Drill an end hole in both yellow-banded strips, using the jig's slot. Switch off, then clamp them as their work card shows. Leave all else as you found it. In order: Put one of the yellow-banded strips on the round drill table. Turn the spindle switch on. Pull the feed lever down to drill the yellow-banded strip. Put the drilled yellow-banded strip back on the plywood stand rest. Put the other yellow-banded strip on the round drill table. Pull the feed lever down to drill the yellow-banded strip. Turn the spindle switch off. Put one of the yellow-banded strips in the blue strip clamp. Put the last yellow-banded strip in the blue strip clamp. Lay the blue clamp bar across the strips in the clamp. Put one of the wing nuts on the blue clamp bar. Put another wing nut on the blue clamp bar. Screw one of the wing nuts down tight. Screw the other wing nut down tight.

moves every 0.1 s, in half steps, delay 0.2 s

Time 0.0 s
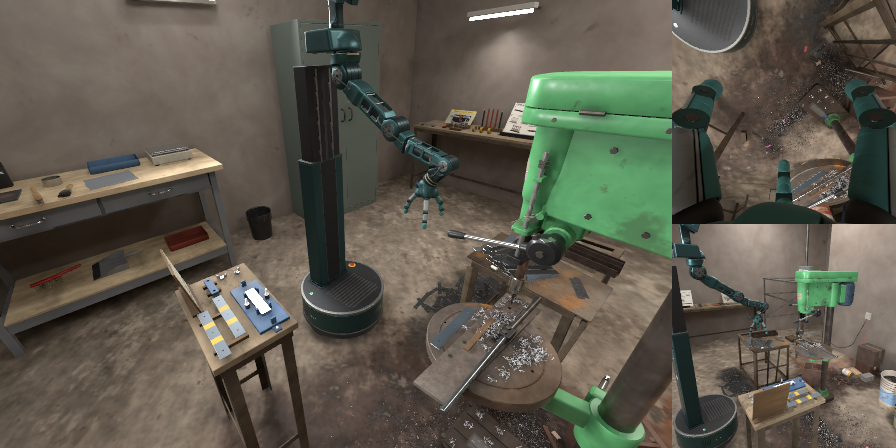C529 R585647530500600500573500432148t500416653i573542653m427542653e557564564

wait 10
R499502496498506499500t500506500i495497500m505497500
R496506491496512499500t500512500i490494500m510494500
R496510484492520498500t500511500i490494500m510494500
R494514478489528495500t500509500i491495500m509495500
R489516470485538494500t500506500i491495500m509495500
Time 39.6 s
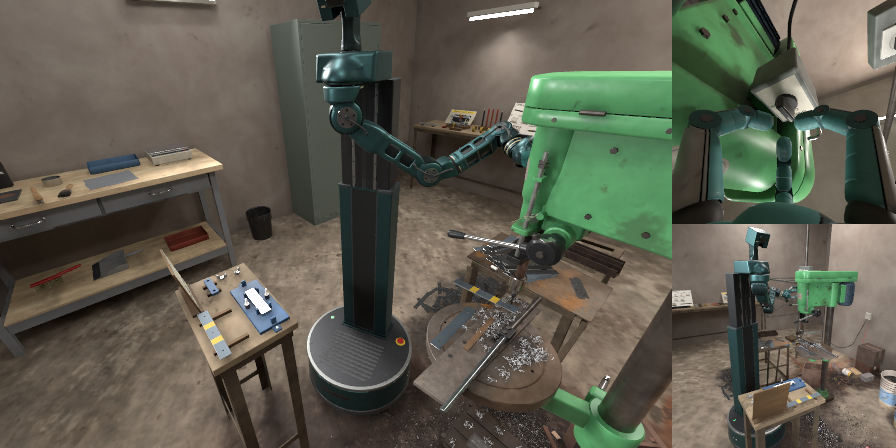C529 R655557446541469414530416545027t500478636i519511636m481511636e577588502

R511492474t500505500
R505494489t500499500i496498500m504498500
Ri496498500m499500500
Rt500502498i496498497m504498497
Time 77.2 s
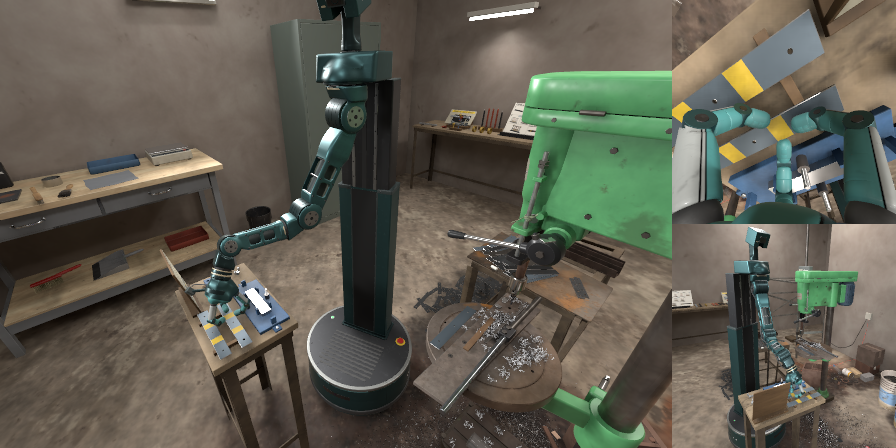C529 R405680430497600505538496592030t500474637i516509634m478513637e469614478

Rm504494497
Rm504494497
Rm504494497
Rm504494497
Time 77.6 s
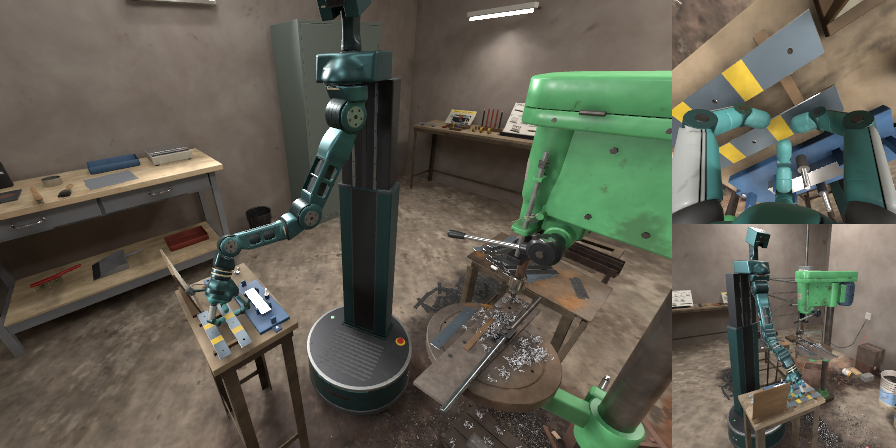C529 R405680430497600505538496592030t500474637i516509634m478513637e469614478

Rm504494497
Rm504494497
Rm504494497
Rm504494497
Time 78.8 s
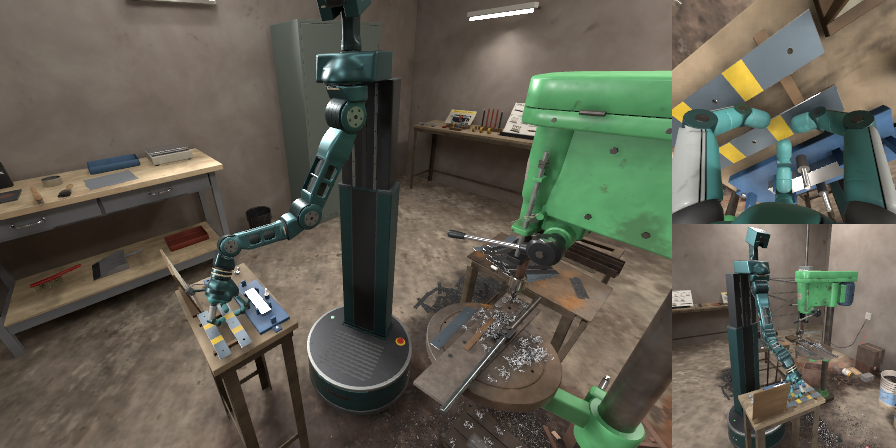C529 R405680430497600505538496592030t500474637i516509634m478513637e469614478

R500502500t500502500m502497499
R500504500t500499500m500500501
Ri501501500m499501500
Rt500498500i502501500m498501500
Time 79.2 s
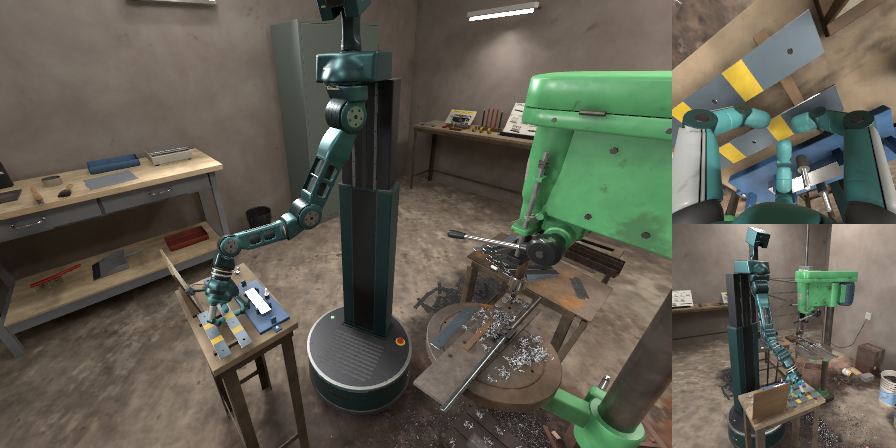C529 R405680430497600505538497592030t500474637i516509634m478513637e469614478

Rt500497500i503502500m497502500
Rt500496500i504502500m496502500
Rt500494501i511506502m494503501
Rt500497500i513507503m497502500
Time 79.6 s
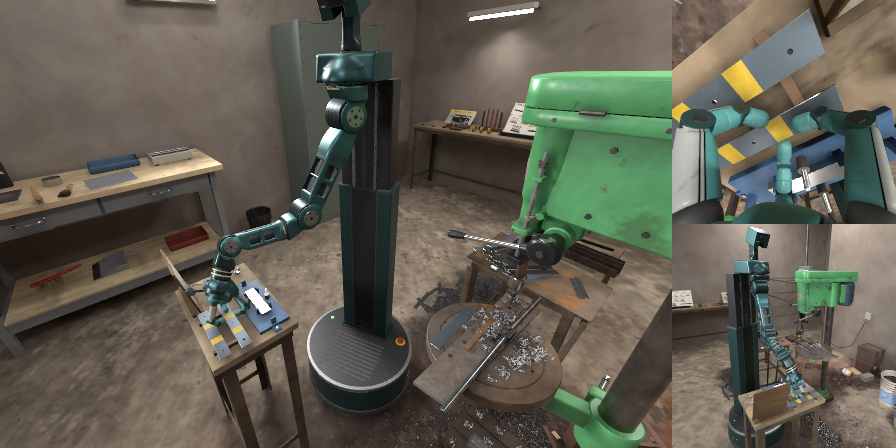C529 R405680430497600505538497592034t500471637i517510634m476514637e469614478

Ri513508503
R499502502t500501499i511506502m500500499
Ri508505502
hold
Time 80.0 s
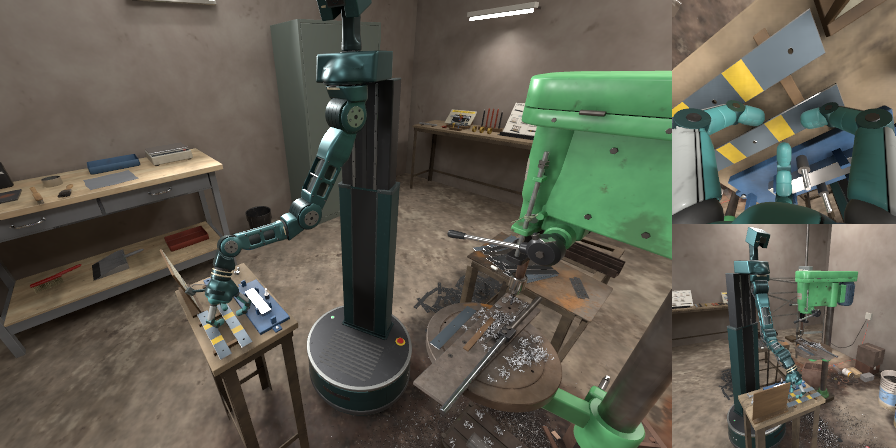C529 R405680430497600505538497592048t500467637i528516635m472516637e469614478

Ri503502503
Ri502501503
Ri501501503
Ri500500503
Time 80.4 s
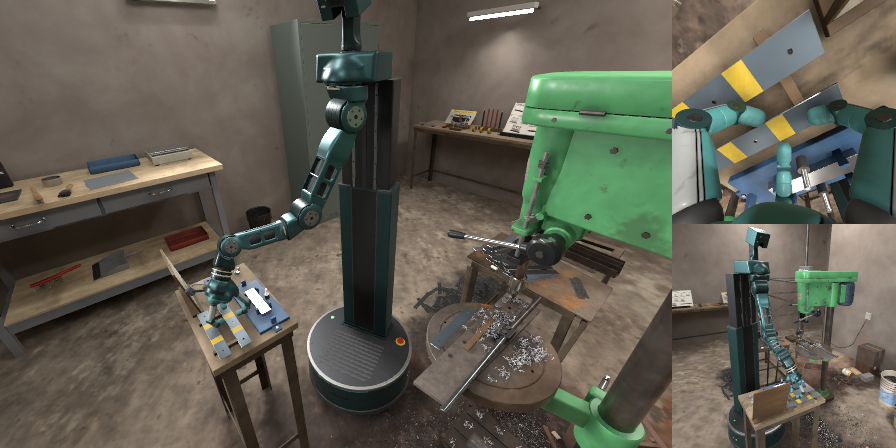C529 R405680430497600505538496592050t500468636i532518635m473516637e469614478

Ri500500503
Ri499500503
hold
Ri499499502
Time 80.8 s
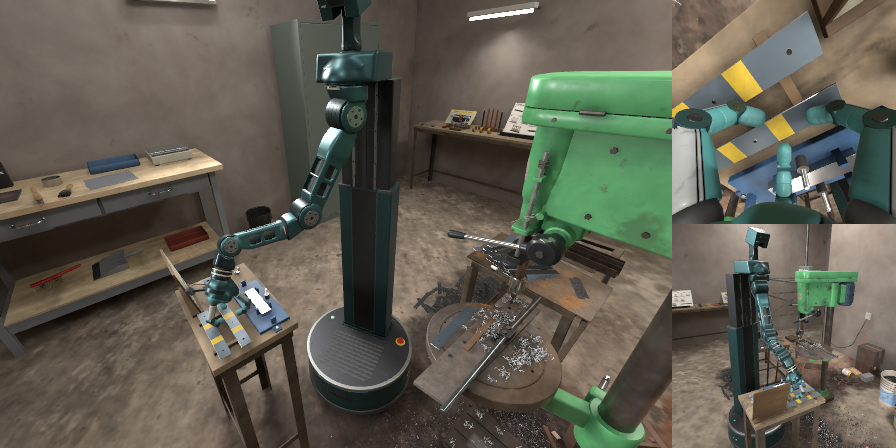C529 R405680430496600505538496592049t500468636i530518636m473516637e469614478

hold
Ri498499502
hold
Ri498499502
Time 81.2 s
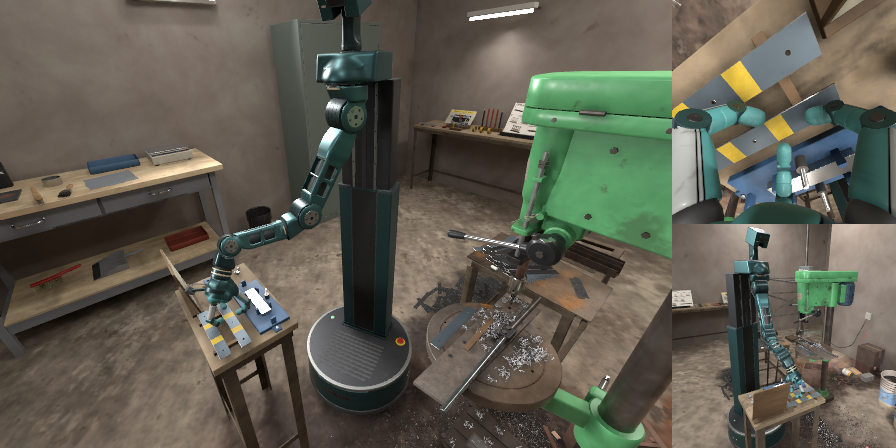C529 R405680430496600505538496592048t500468636i530517637m473516637e469614478

R502504499
R503490497i498499501
R502472494
R496448484502498501500i499500499
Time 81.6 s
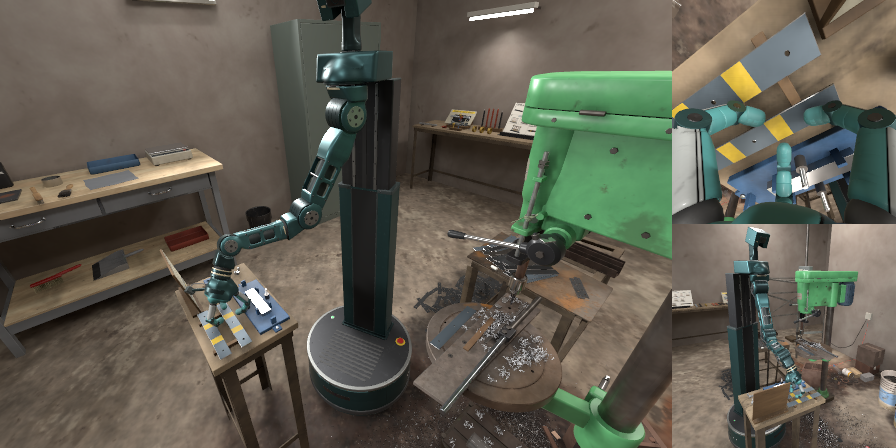C529 R405679430497600505538496592047t500468636i528516638m473516637e470614478

R487440472503494503500
R467460454i500500498
R452486446501498502500
R452496456500500500500
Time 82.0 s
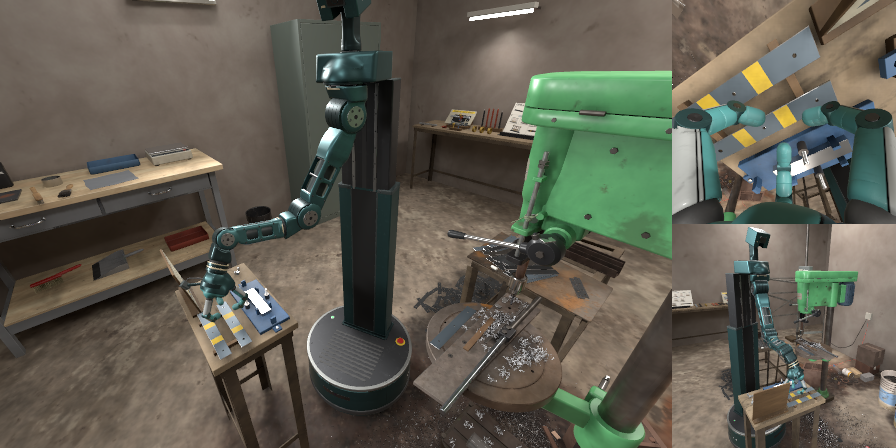C529 R402669425495600507536495593047t500468636i527516637m473516637e466610474

R464496478498504499500
R481496493
R496498501
hold
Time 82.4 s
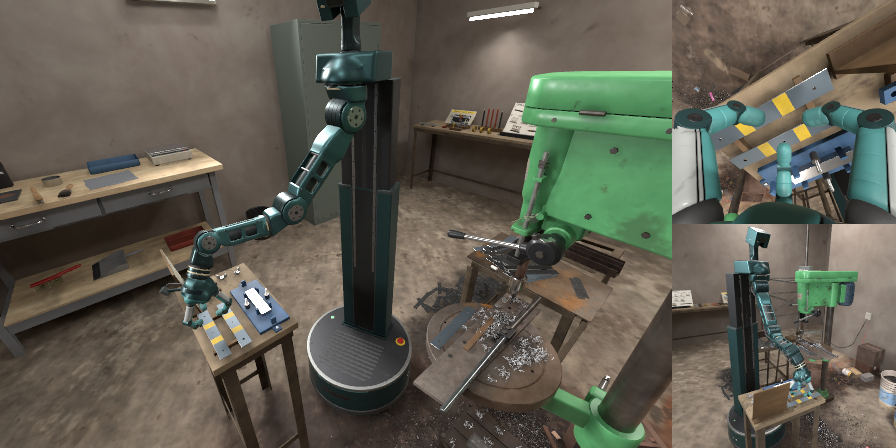C529 R394668418496600507537495593047t500468636i527516636m473516637e458602468

hold
hold
hold
hold
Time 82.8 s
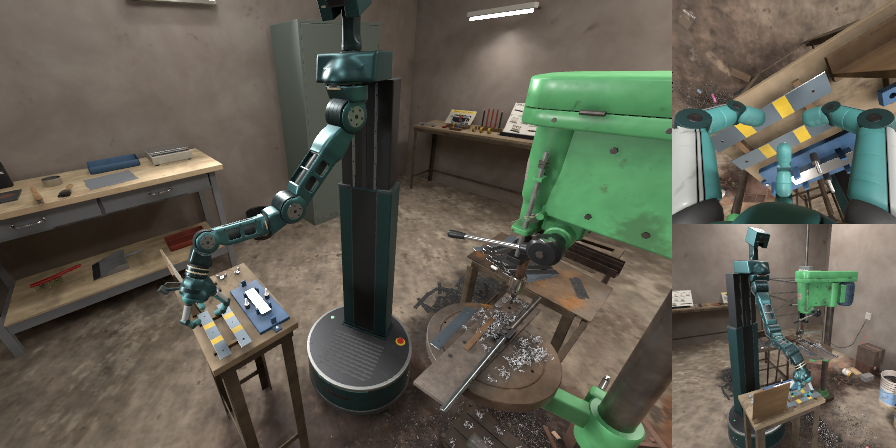C529 R394668418495600506537496593047t500468636i527516636m473516637e458602468

hold
hold
hold
hold
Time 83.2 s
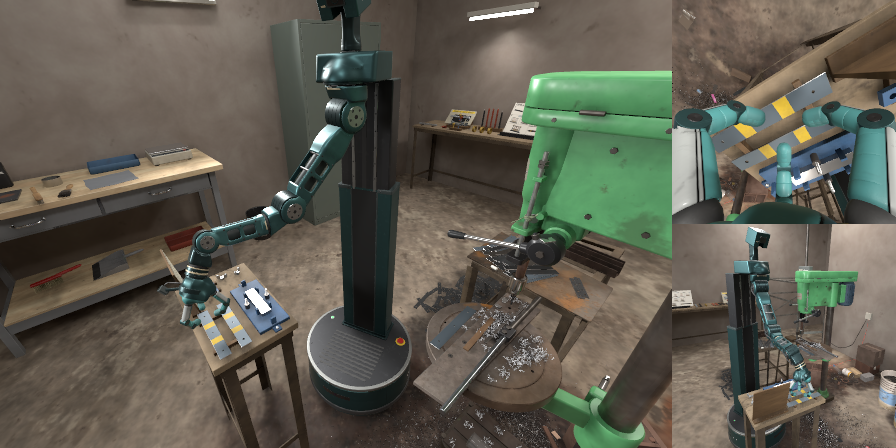C529 R394668419495600506537496593047t500468636i527516636m473516637e458603468

hold
hold
hold
hold
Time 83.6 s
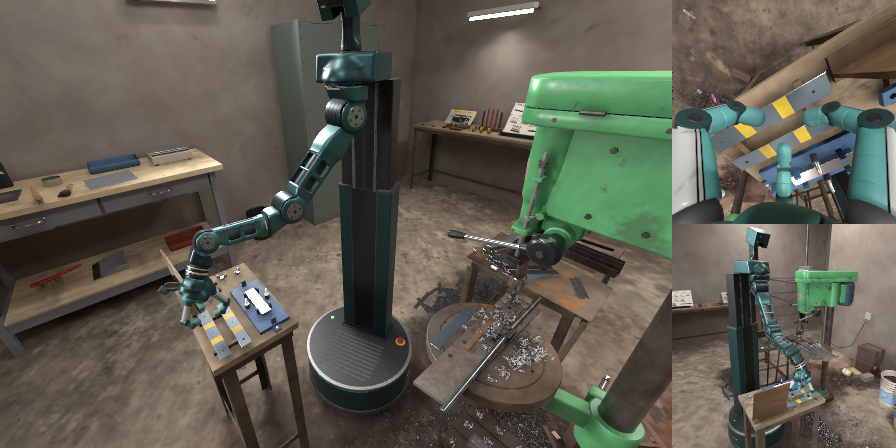C529 R394668418495600506537496593047t500468636i527516636m473516637e458603468

hold
hold
hold
hold
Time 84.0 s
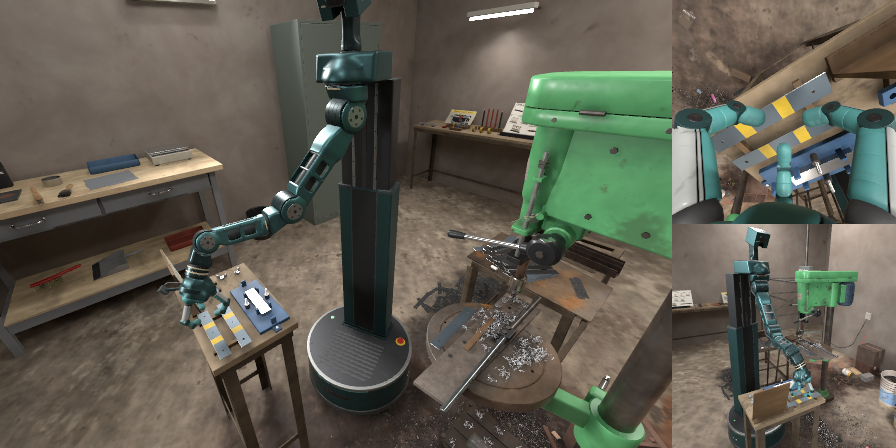C529 R394668418495600506537496593047t500468636i527516636m473516637e458603468

hold
hold
hold
hold
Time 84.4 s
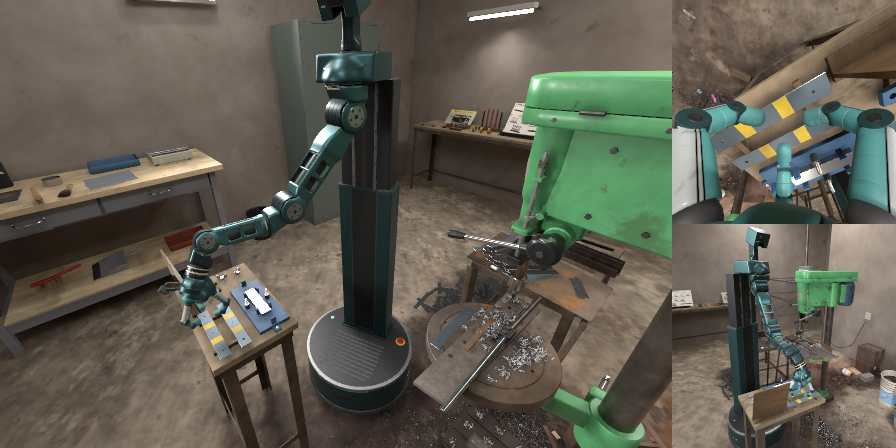C529 R394668418495600506537496593047t500468636i527516636m473516637e458603468

hold
hold
hold
hold
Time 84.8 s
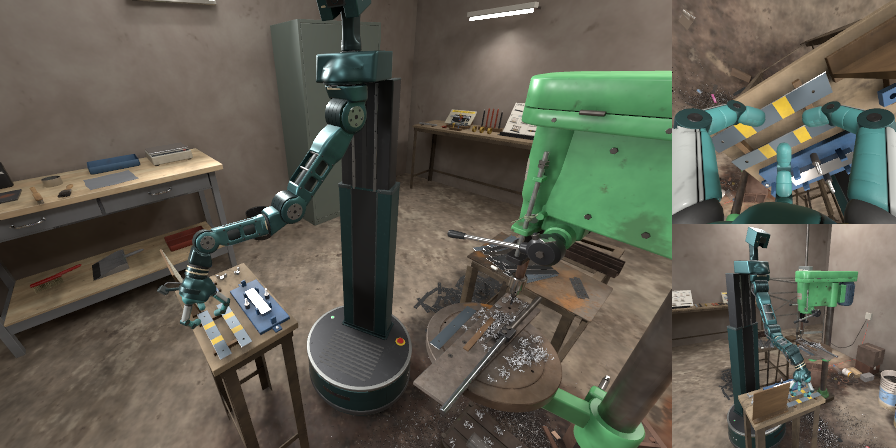C529 R394668418495600506537496593047t500468636i527516636m473516637e458603468

hold
hold
R500512500
R500526500
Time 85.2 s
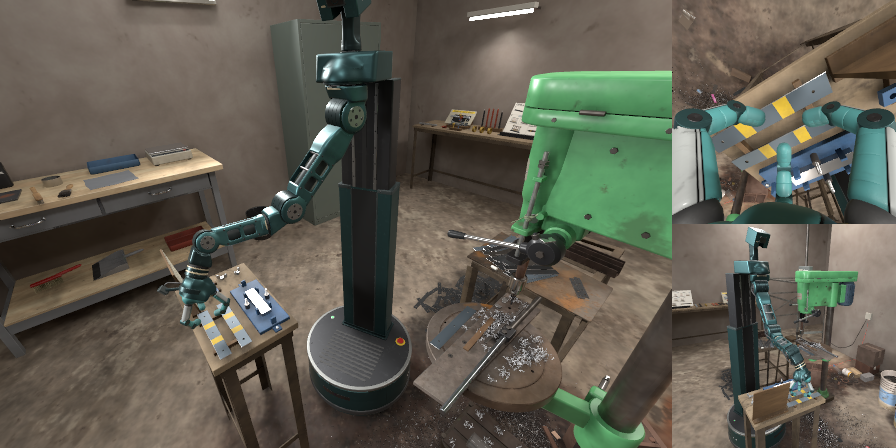C529 R394668418495600506537496593047t500468636i527516636m473516637e458603468

R498540499
R498548499
R500542500
R500530500t500502500i498499500m503499500
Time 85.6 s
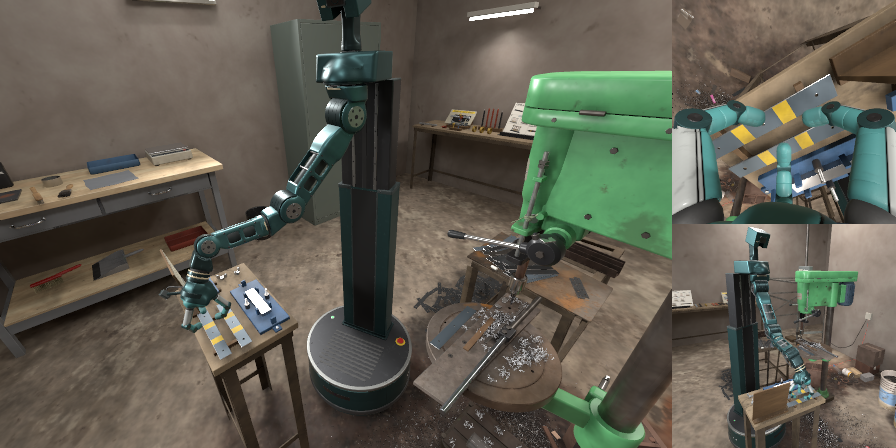C529 R394676418496600507537496593047t500468636i527516636m473516637e456600467

R500518500t500507500i493496500m507496500
Rt500511500i490494500m510494500
Rt500508500i494496501m507496500
Rt500500499i500500499m502499498
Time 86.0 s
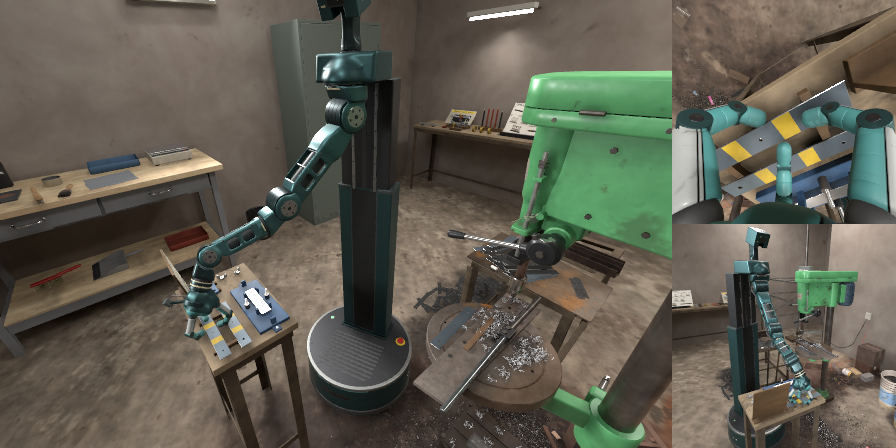C529 R394680418495600506537496593039t500472636i524514636m476514637e454598466

Rt500500497i501501498m503498496
R501506502
Rt500504499i498499499m505497498
hold
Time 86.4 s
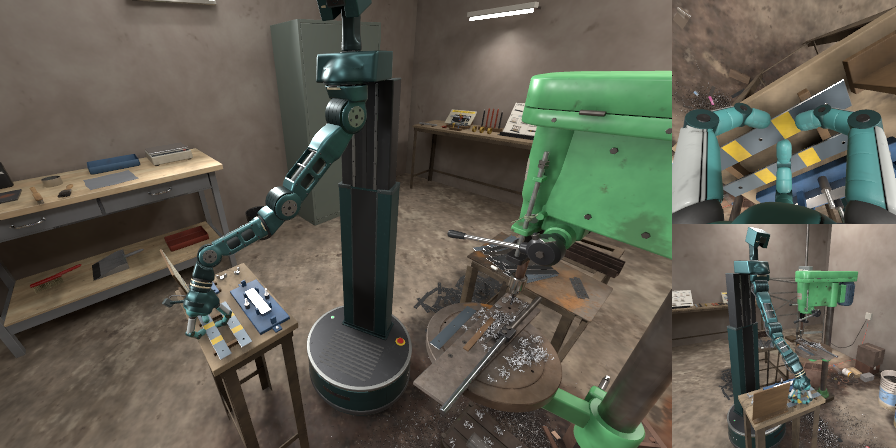C529 R394680418495600506537496593034t500474636i520512635m478513636e454598466

hold
hold
hold
hold
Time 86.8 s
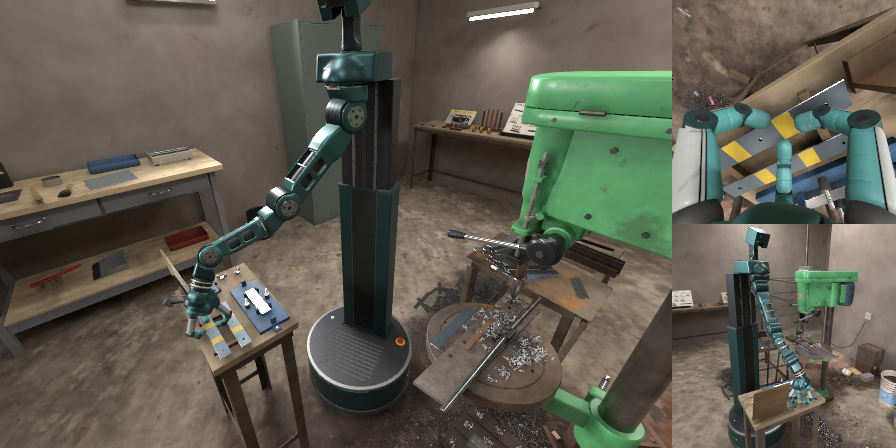C529 R394680419495600506537496593032t500474636i519511634m478513636e454598466

hold
hold
hold
hold
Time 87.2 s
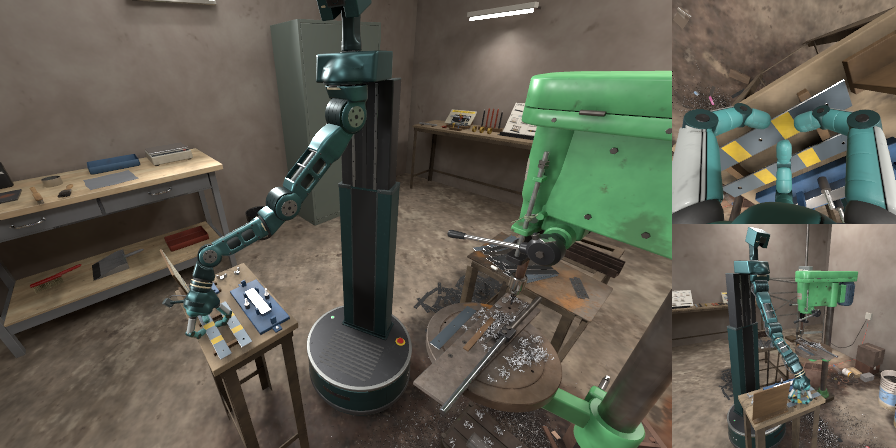C529 R394680419495600506537496593032t500474636i518511634m478513636e454598466

R500490500
R500476500
R499456498
R500446500
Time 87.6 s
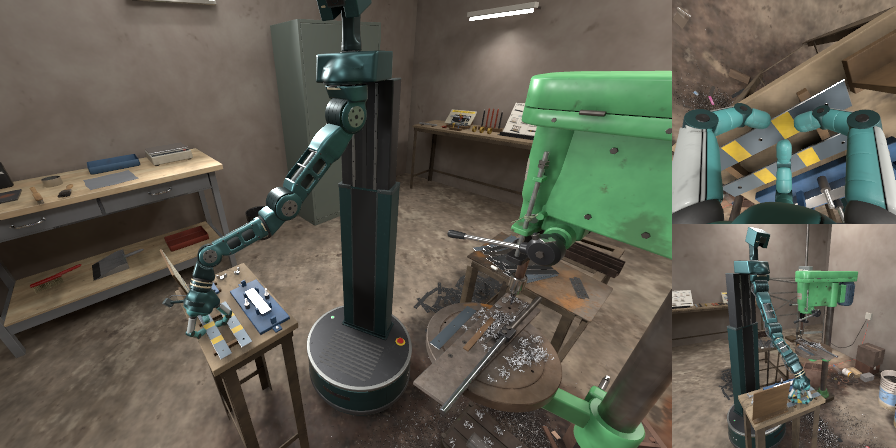C529 R394679419495600506537496593032t500474637i518511634m478513637e455600467

R502450501
R502466501
R500482500
hold
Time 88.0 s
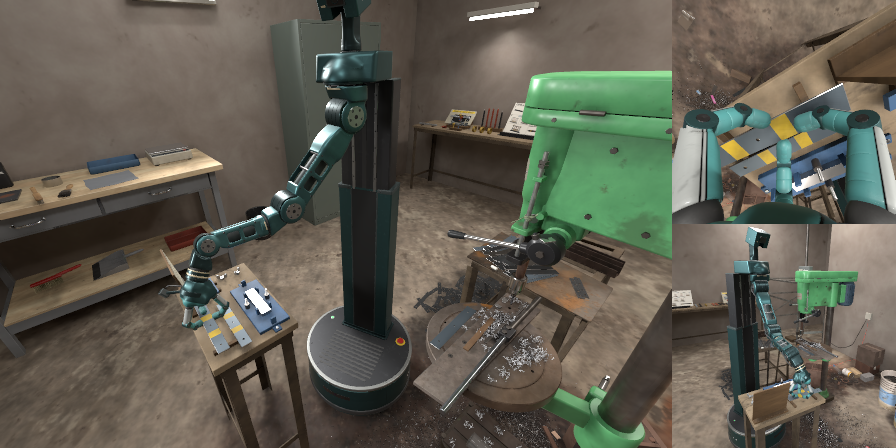C529 R394669419495600506537496593032t500474637i518511634m478513637e458603468

hold
hold
hold
hold
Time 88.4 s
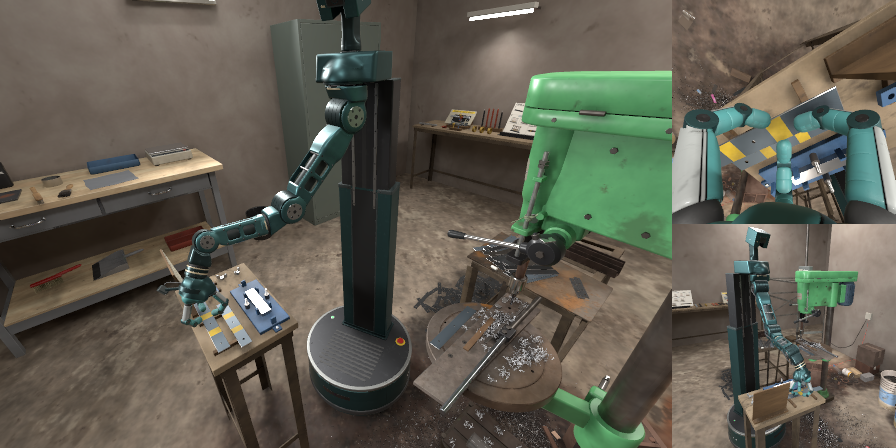C529 R394668419495600507537496593032t500474637i518511634m478513637e458602468

Rt500504497m504497498
hold
hold
hold
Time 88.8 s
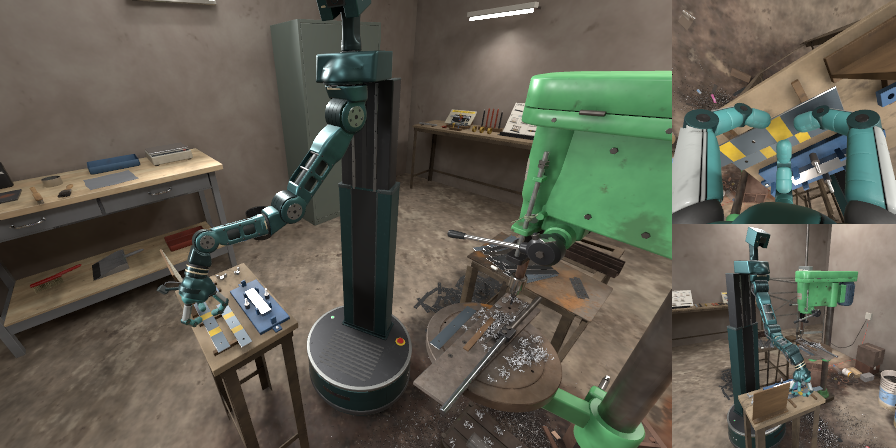C529 R394668419495600507537496593032t500475637i518511634m478513637e458602468

hold
hold
hold
hold
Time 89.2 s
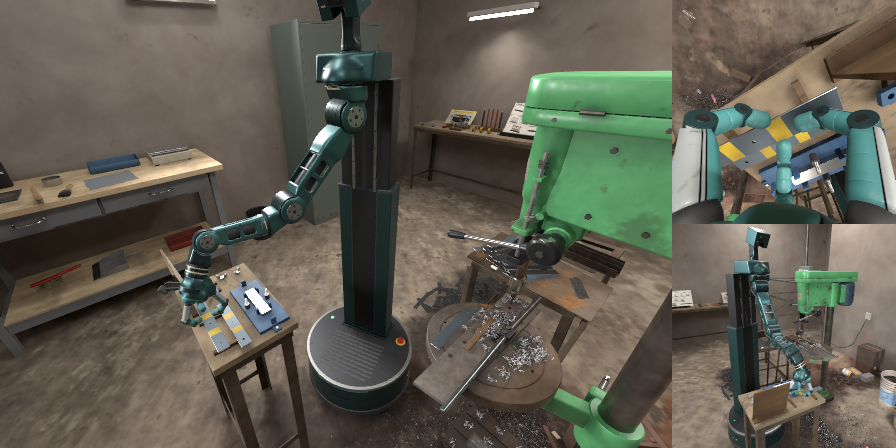C529 R394668419495600507537496593032t500475636i518511634m478513637e458602468

hold
hold
hold
hold
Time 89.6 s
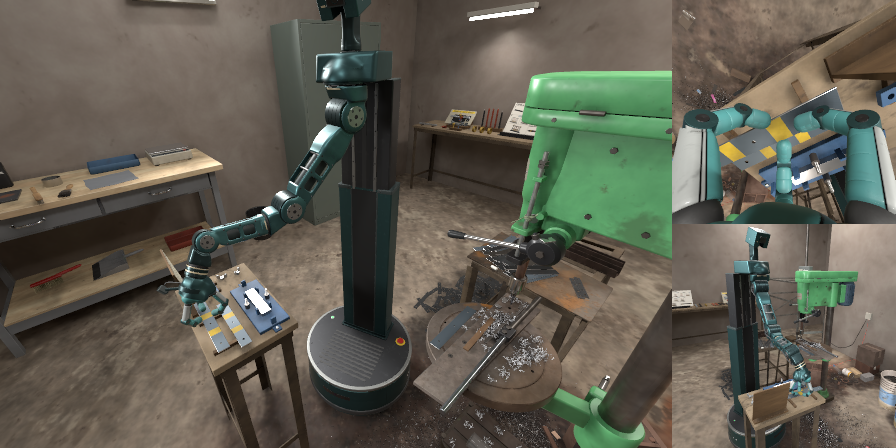C529 R394668419495600507537496593032t500475636i518511634m478513637e458602468

hold
hold
hold
hold
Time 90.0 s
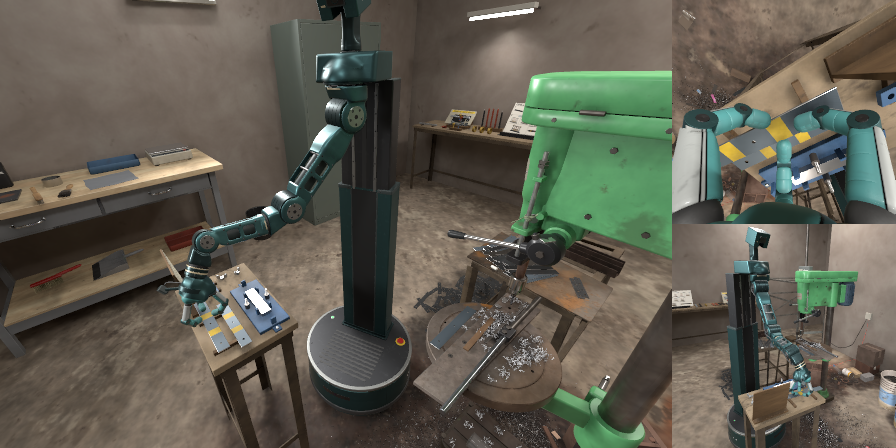C529 R394668419495600507537496593032t500475636i518511634m478513637e458602468

hold
hold
hold
hold
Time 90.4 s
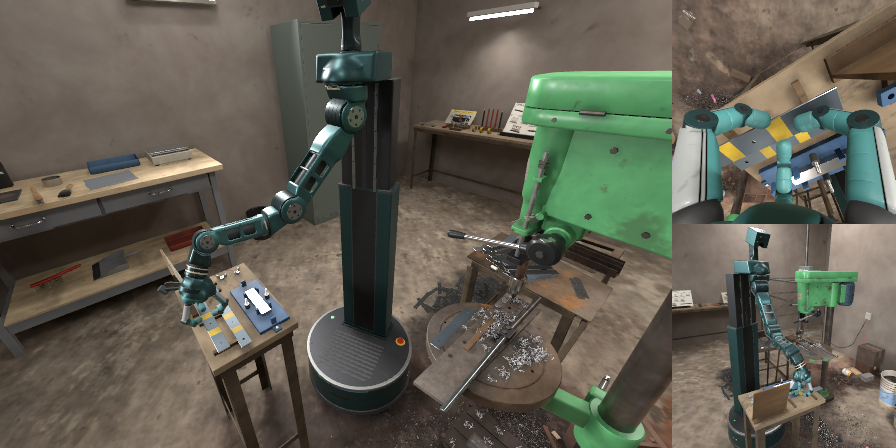C529 R394668419495600507537496593032t500475636i518511634m478513637e458602468

hold
hold
hold
hold
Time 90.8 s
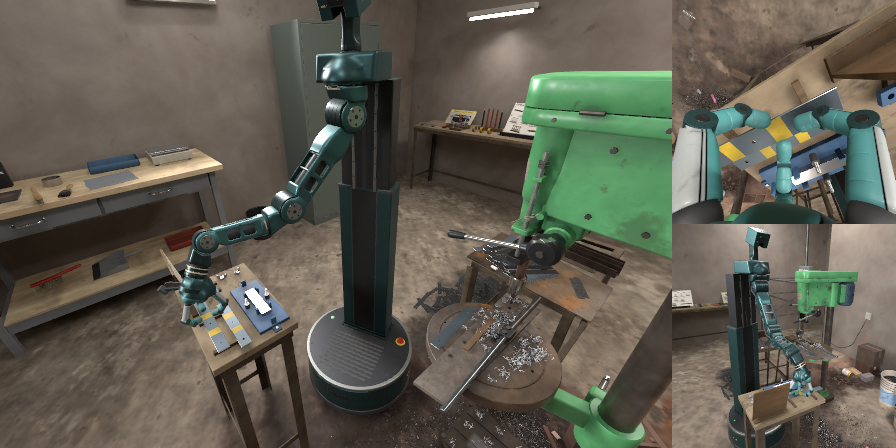C529 R394668419495600507537496593032t500475636i518511634m478513637e458602468

hold
hold
hold
hold
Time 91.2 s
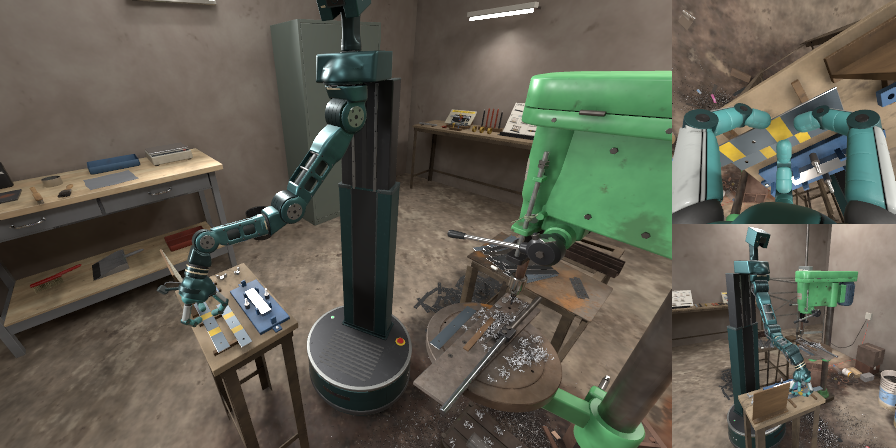C529 R394668419495600507537496593032t500475636i518511634m478513637e458602468

hold
hold
hold
hold
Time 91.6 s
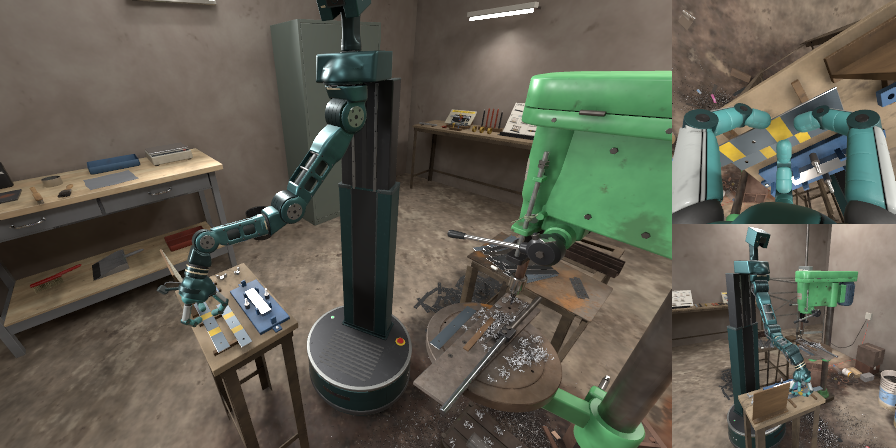C529 R394668419495600507537496593032t500475636i518511634m478513637e458602468

Ri501499501m504496498
Ri501499501m504496498
Ri501499501m504496498
Ri501499500m504496497
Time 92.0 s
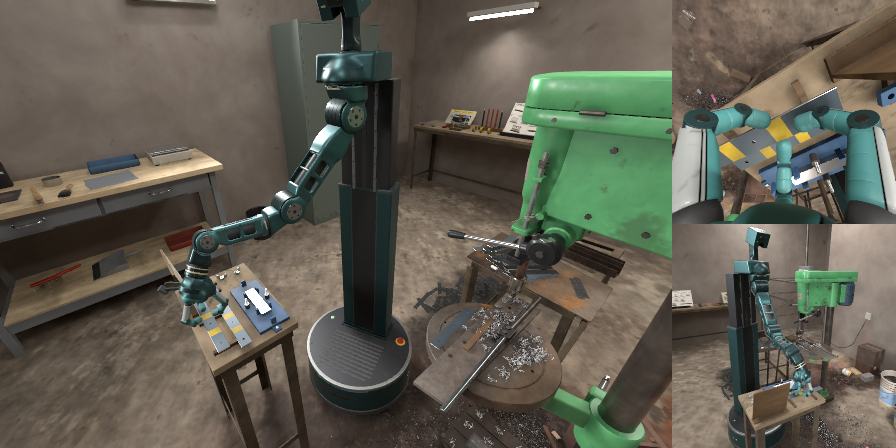C529 R394668419495600507537496593032t500475636i518511634m478513637e458602468

Ri501499500m504496497
Ri501499500m504496497
Ri501499501m504496497
Ri501499501m504496497
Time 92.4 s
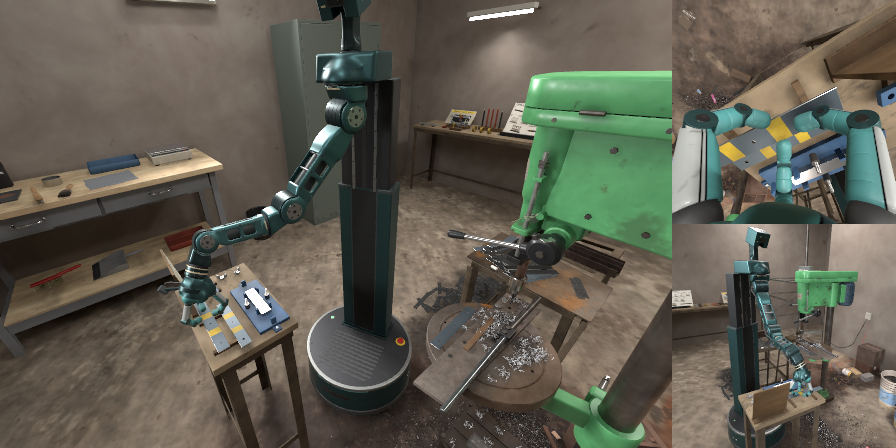C529 R394668419495600507537496593032t500475636i518511634m478513637e458602468

Ri501499501m504496497
Ri501499500m504496497
Ri501499500m504496497
Ri501499500m504496497
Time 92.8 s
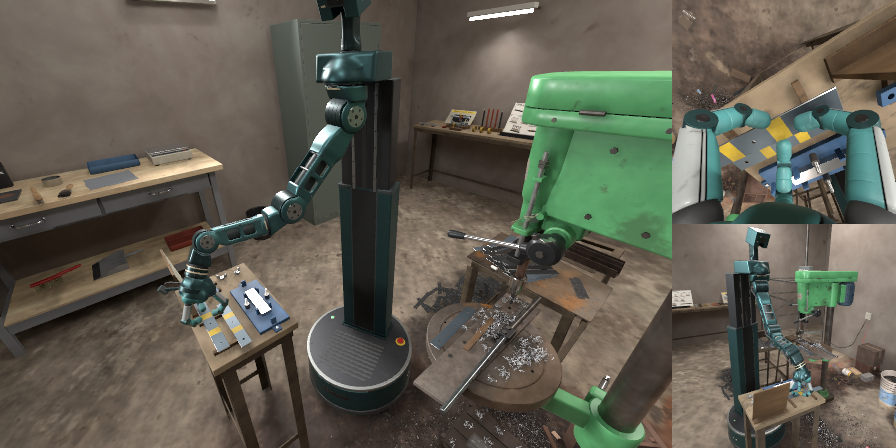C529 R394668419495600507537496593032t500475636i518510634m478513637e458602468

Ri501499501m504496497
Ri501499501m504496497
Ri501499501m504496497
Ri501499500m504496497
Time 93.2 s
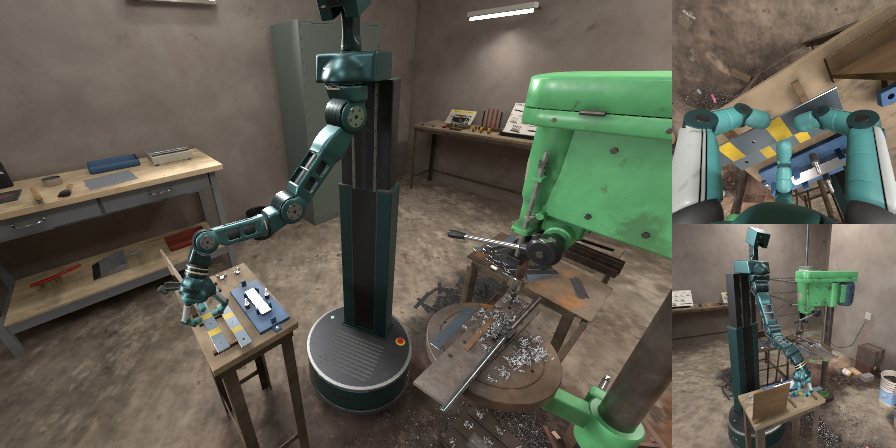C529 R394668419495600507537496593032t500475636i518510634m478513637e458602468

Ri501499500m504496497
R502498499498498499500i501499500m504496497
R510496494501492498500i501499500m504496497
R522494489502484499500i501499501m504496497
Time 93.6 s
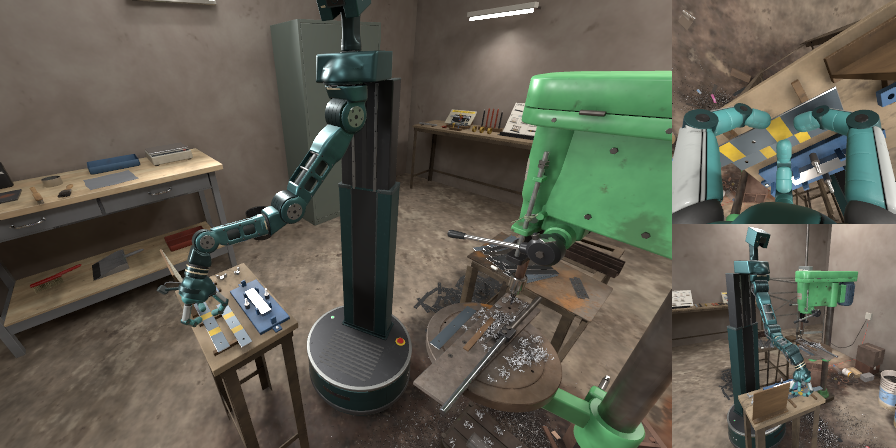C529 R394668419495600506537496593032t500475636i518510634m478513637e458603468

R534490480505476497500i501499501m504496497
R550488474505466495500i501499501m504496497
R565486468507454496500i501499500m504496497
R578490465511444497500i501499500m504496497
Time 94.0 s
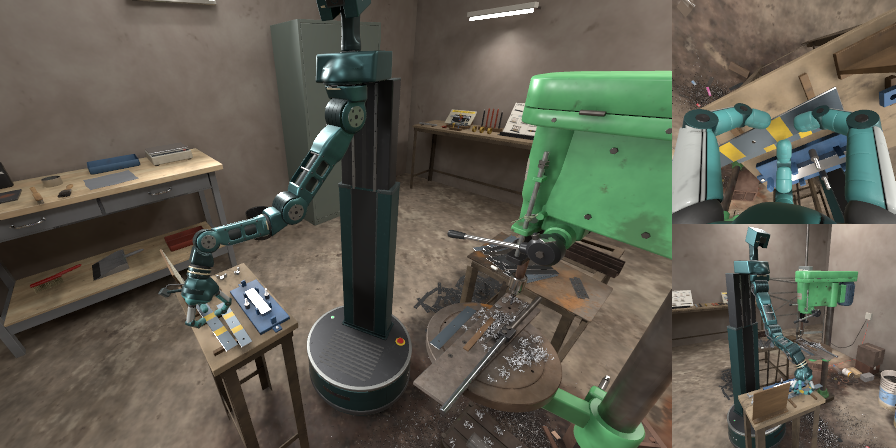C529 R401666415496600509520492598031t500475636i518510634m478513637e460603467

R592494465513434499500i501499500m504496497
R602498467513426499500i501499501m504496497
R607506471512422501500i501499501m504496497
R608514475512418501500i501499501m504496497
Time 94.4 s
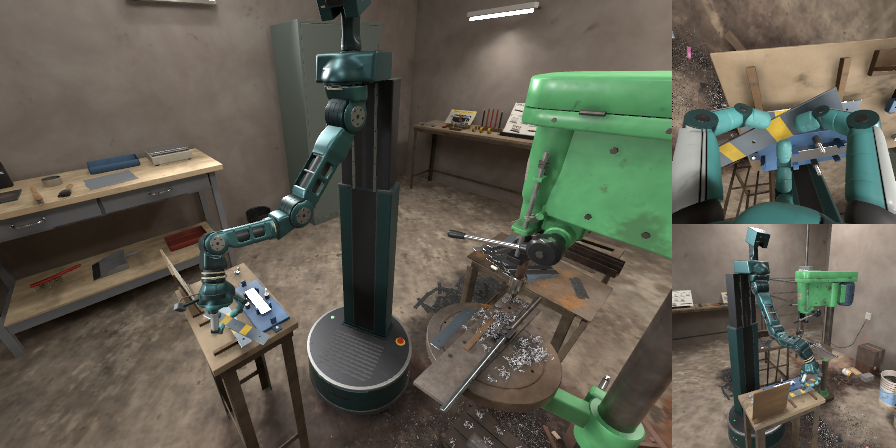C529 R420665408490598514472483595032t500475636i518510634m478513637e467606463

R610522484512418501500i501499500m504496497
R608526490512418501500i501499500m504496497
R609534496510418501500i501499500m504496497
R609538502508418500500i501499500m504496497
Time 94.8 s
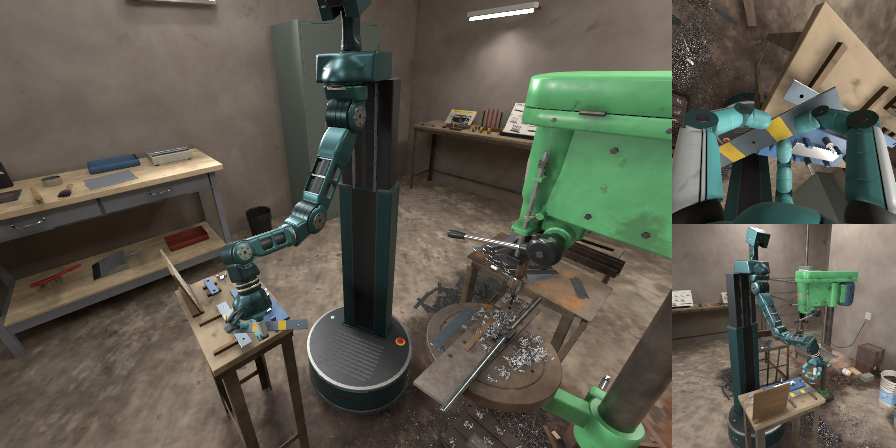C529 R440668404480597514429476566031t500475636i518510634m478513637e479610461

R607544510506418502500i501499500m504496497
R605546516504416501500i501499501m504496497
R606548522504416499500i501499501m504496497
R603548525504416499500t500505498i501499501m503496497
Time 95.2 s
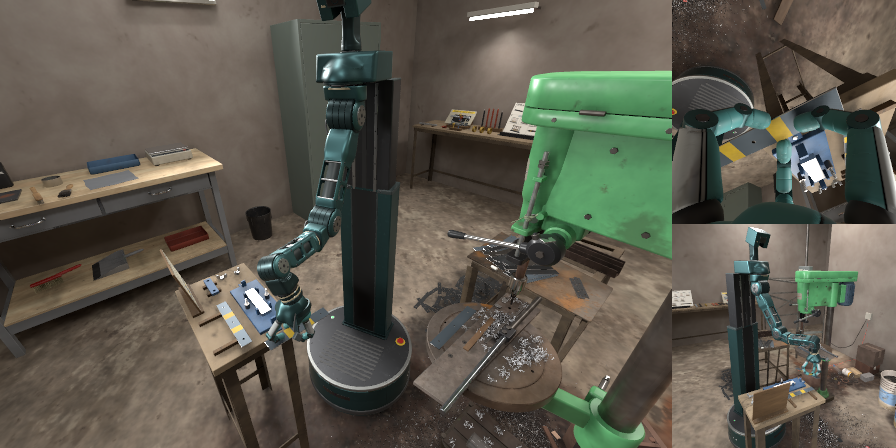C529 R463677404472596505405472511032t500475636i518511634m478513637e491616465

R600548529502418501500i501499500m503496497
R599546533502416501500i501499500m503496497
R596540536502416501500i501499500m504496497
R593536539499416502500i501499500m504496497
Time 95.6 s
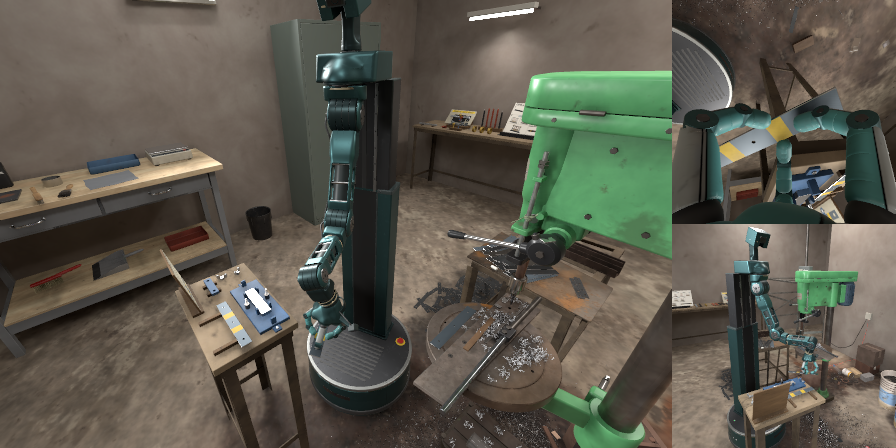C529 R488689411474596487421471446031t500475637i518510634m477513637e501621473

R589530540498418501500i501499500m504496497
R584526541499418502500i501499500m504496497
R582518541501418502500i501499501m504496497
R580512542501416504500i501499501m504496497
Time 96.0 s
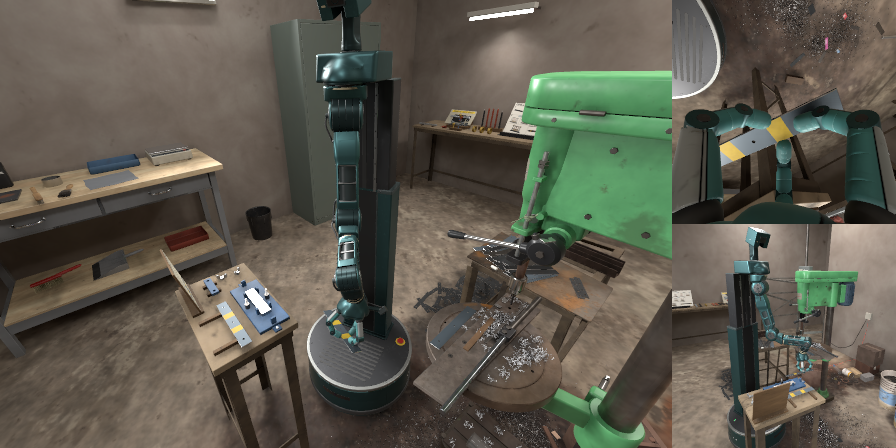C529 R507696419484595473468469411031t500475637i518510634m477513637e507624484

R577506543499416504500i501499501m504496497
R575502543499416504500i501499500m504496497
R572494542498418506500i501499500m504496497
R572488542496416507500i501499500m504496497
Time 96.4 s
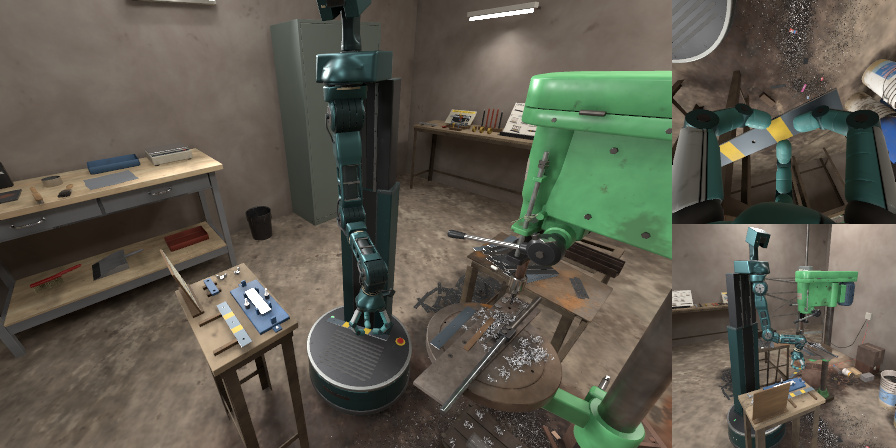C529 R523698427498595468520469407031t500475637i518510634m477513637e509625492

R572484542496416507500i501499500m504496497
R572478540495418509500i501499500m504496497
R574472541493418511500i501499501m504496497
R574468541493418511500i501499501m504496497
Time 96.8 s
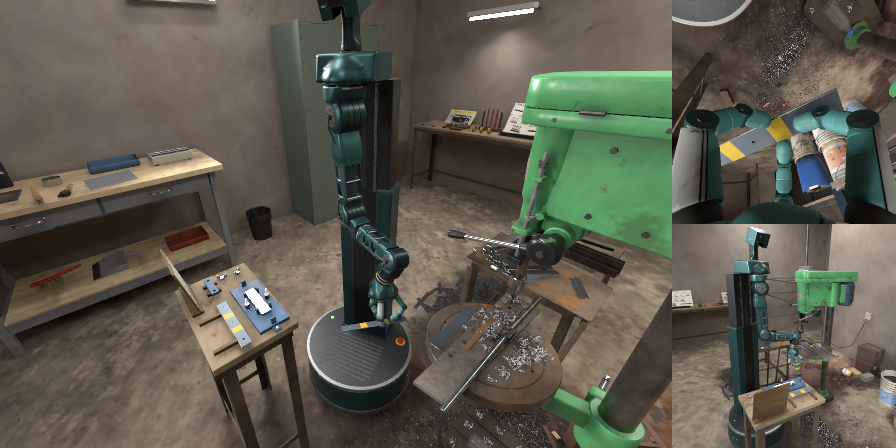C529 R541694437515594469577470444031t500475637i518510634m477513637e508625498

R578464542493418511500i501499501m504495497
R582460541491418512500i501499500m504495497
R589456545488418513500i501499500m504495497
R595456548490420514500i501499500m504495497
